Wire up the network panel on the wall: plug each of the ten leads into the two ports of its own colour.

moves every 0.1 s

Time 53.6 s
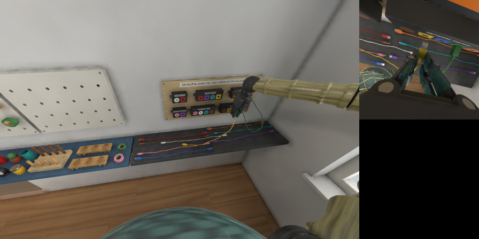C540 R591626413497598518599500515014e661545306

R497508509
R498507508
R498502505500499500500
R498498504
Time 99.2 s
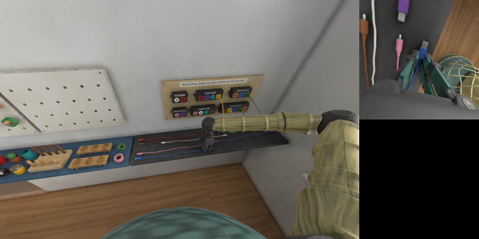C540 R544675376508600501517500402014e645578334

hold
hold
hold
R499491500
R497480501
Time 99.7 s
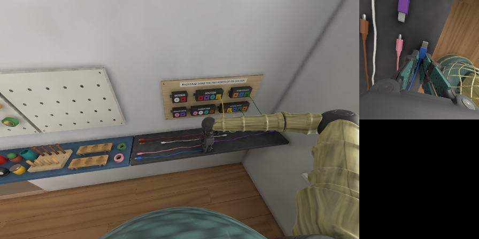C540 R544673376508600502517500402014e645577333

R495469502500498499500
R494463504500495498500e497485502
R492457508501489498500e495482503
R490452512501485497500e492478506
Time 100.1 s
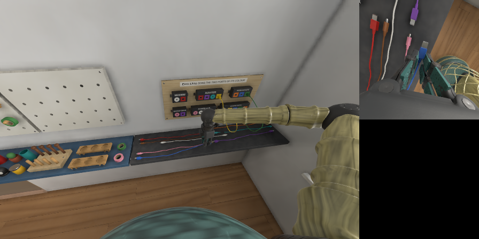C540 R542657378509599503526501403014e644569334

R488447514501483497500e490475507
R488448514501482496500e490476507
R493449514501481496500e494478503
R498449512501481497500e498478498
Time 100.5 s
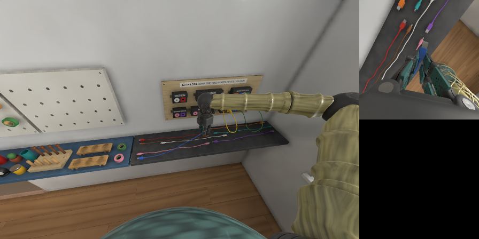C540 R538636384513599508551500414014e641560336

R505450510502482497500e502480493
R511452509503482497500e507481488
R519454507503481497500e513485482
R525456505503481497500e519490477
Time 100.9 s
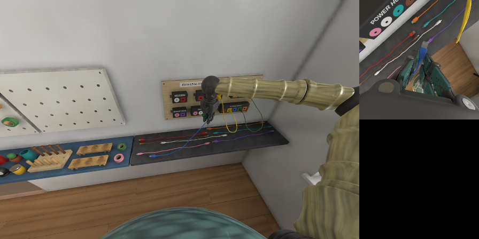C540 R542614388513598515573501431014e644552331

R532461504503481498500e523495472
R537466504503482498500e525499469
R541475504503482497500e527506467
R542486505503482497500e526510467
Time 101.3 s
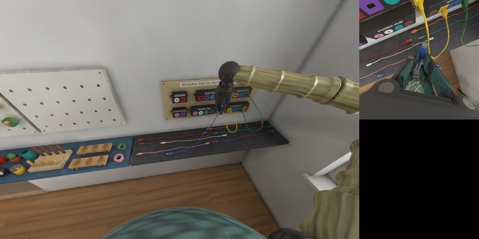C540 R558600390510597523589501454014e655552317

R544499508503481498500e527517465
R544509510503481499500e525520465
R544520512503482499500e524523465
R543528513504483499500e521523466
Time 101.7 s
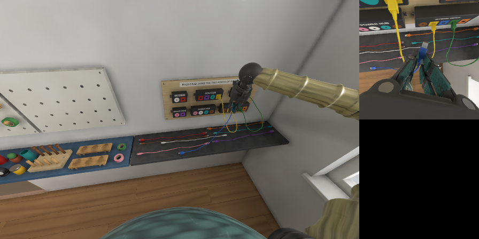C540 R577603395505596529598501481014e666560302

R540533513504484499500e517523470
R539535513503485499500
R537536513503485499500
R535535515503486500500
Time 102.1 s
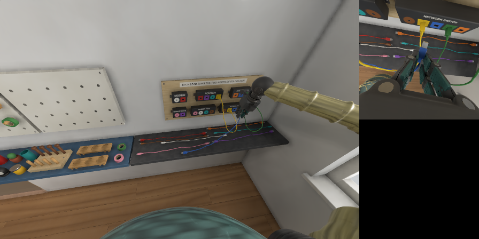C540 R594618401498594533600500505014e673569290

R525527519503489500500
R513518524502493500500
R502510525
R497505521
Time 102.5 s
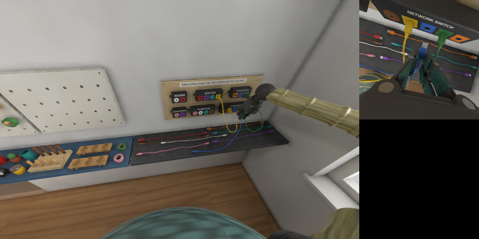C540 R601628410493594535599501516014e672570291

R496501512
hold
hold
R499500500
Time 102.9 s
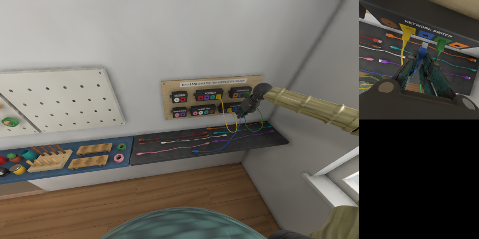C540 R601628413494593535599500516014e672570294

hold
hold
hold
R501499499
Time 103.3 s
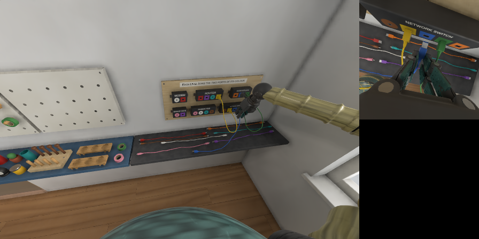C540 R601628413494593535599501516014e672570294

hold
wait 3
R499499500
hold
hold
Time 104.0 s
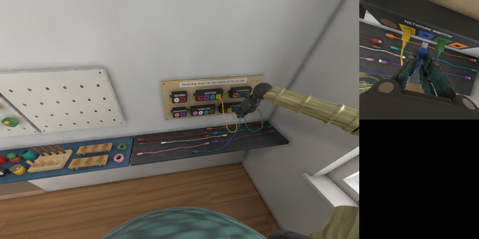C540 R601628413494593535599501516014e672570293

R498502504500500499500
R496505509
R496506510500500499500
R497504508
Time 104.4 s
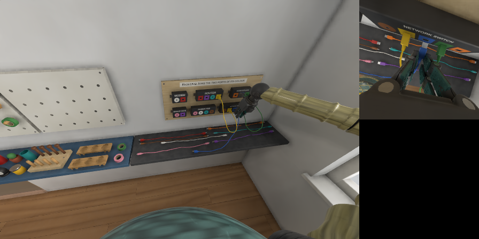C540 R600630416495594535599500516014e670569297

R498501506
R498499504
R499498503
R499496503
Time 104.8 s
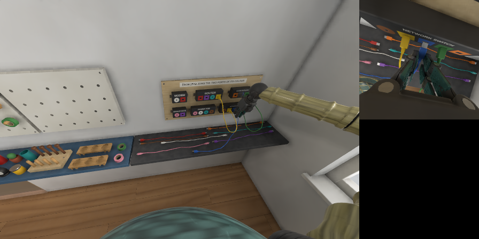C540 R600630418495594534599499516014e669569298

R499494503
R498491503
R498489503e500501500
R498488503e500502500
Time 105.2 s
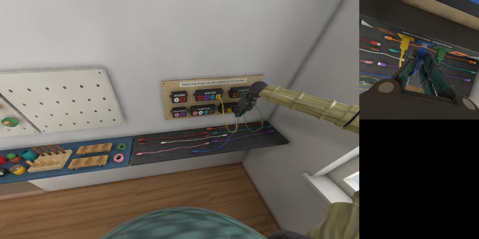C540 R599629418495594533599500516015e669568299

R499491502
R500492501
hold
hold
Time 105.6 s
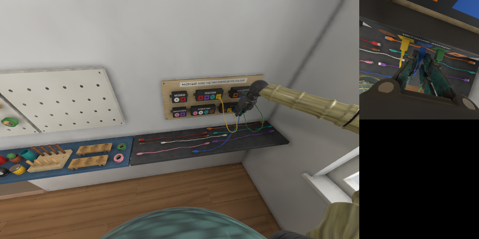C540 R600628418495594533599500516014e669568299

R499493504
R498493508
R498493510
R498493511
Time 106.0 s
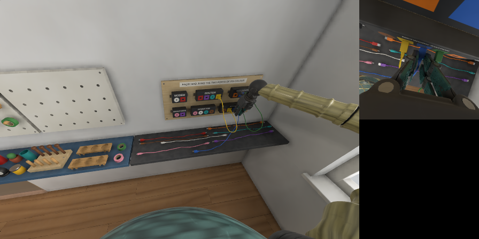C540 R599628420495595532599500516014e668568301

R498496510
R498500508
hold
hold
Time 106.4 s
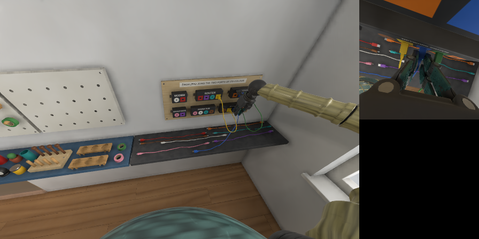C540 R599628421495594533599499516014e668568302

R498499508
R498499508
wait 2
R498499503
R499499499
R499499498
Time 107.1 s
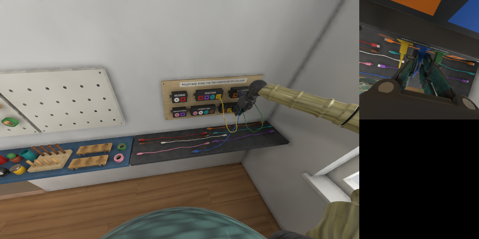C540 R599628420495594534599499516014e668568300

R499499498
R499498498501500500500
hold
R500498499
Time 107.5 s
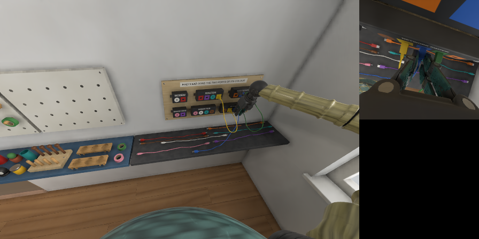C540 R600628420495594535599499516014e669568299

R500499502
R500499505
R500499503
R501500500501500500516
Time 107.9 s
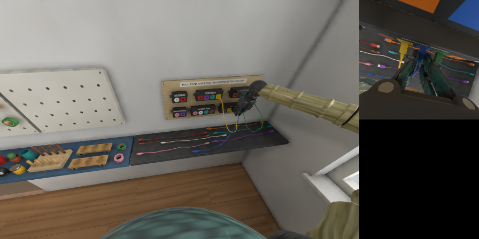C540 R599628420495594534599500516014e668568301

R501500499
R500500500
R499499500
hold
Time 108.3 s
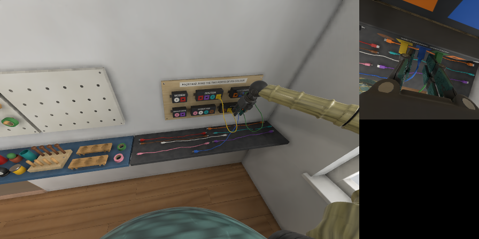C540 R600628420495593535599499516030e669568300

R500499499
hold
hold
hold
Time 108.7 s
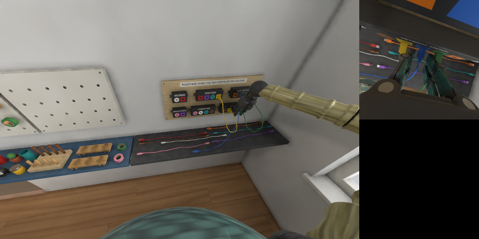C540 R600628420495593535599499516030e669568300

R500492492
R501485484
R503481477
R503479473
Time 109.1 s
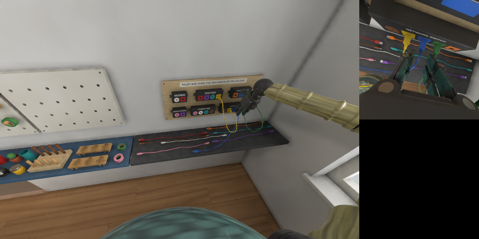C540 R601622413495593536599499516030e671568294

R504478465
R504476457
R503479453499498499500
R499482453498496499500
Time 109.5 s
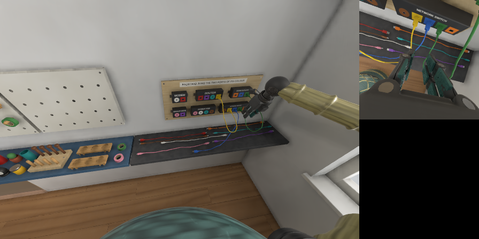C540 R602613397495593536598499517030e677571281

R494486455496490499500
R490489455495485498500
R486494456494482498500
R481499457494482498500
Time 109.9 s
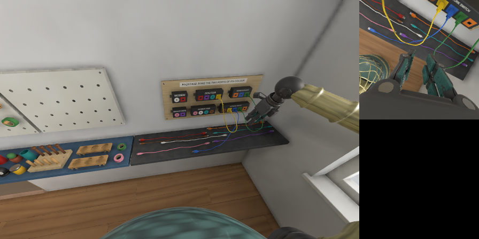C540 R598608375490595528592498539030e680576270

R475507462494482498500
R470515468494482498500
R468520475495481498500
R468523482496481498500
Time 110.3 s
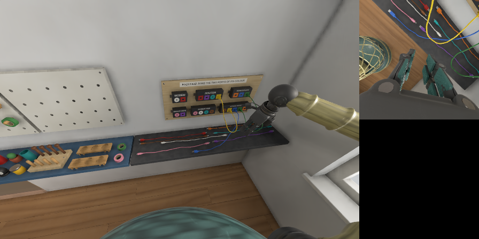C540 R586615363487597519578499562030e680576269

R465527486497482497500
R463531488497482497500
R461533491498482498500e491493532
R461535493498482498500e488495537
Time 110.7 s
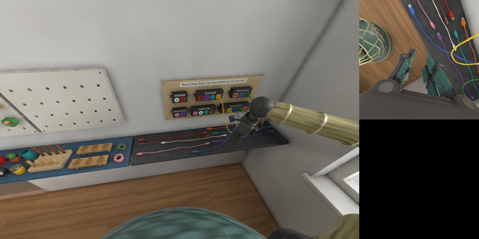C540 R570629358487599512559498581030e677573281

R460537497498482498500
R461536502498482498500
R463534506498482498500
R465532509498482497503
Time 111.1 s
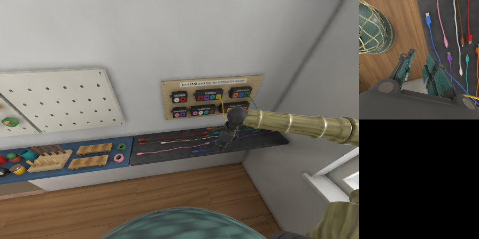C540 R554645359489599505535500594031e668570301

R469530512499482497500
R472527514500483496504e473502543
R475525516500483496500
R474526518500482496500
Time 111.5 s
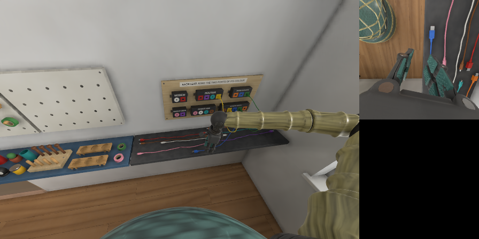C540 R542656365494600501508500600037e655569321

R475525521500482496500
R477524521500484496503
R482519518500487497500e476507526
R488512513500491498500e485507516
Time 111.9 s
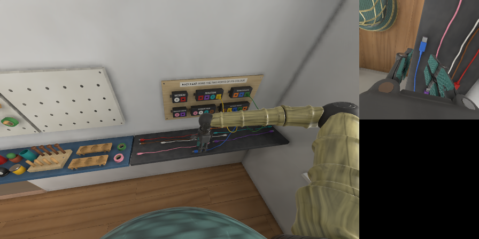C540 R533666373500600499486501599040e642571336

R495506507e492501508
R498501502501499500500e498498502
hold
hold
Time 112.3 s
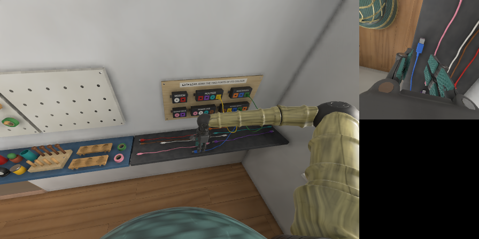C540 R532667374500600500484500599040e640571338

hold
hold
R499509497500499500484
R497517495500498500500
R498520496
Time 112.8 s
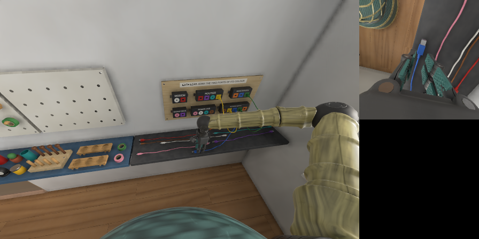C540 R532671373500600500482500598024e639573339

R499517498e498511502
R500510499
R500503500
R500503500500500500476
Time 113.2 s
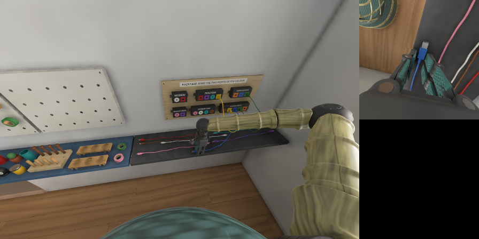C540 R532675373500600500482500598024e639575340

hold
hold
hold
hold
hold
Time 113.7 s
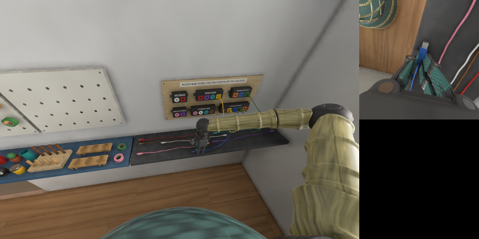C540 R532675373500600500482501598014e639575339

R500493500
R500482500
R503473499500502500500
R507469498500505500500e511489489
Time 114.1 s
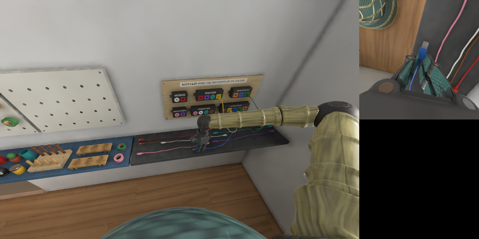C540 R533667373500600500484500599014e640571338

R513467497500511500500e515491484
R518467496500516500500
R523465496499518500500
R525463496499518500500
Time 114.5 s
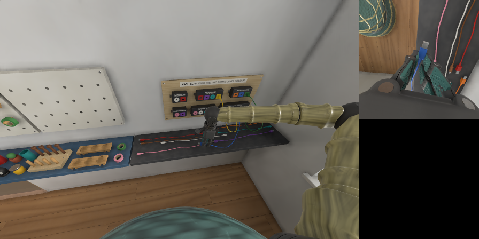C540 R541652371499600500508500600014e648566329

R528463498499518500500e522492472
R530464500500518499500e523496471
R530466502500519499500
R529468504500519500500
